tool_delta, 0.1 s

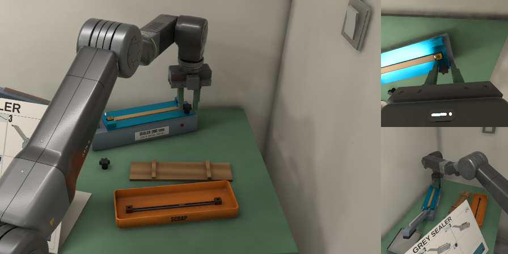R 30 695 1137, 0 100 0, 97 0 23, 32. Base. Camera 780, 3 56 83, 100 -5 0

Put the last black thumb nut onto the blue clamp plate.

R500499495500500500507 B500500500
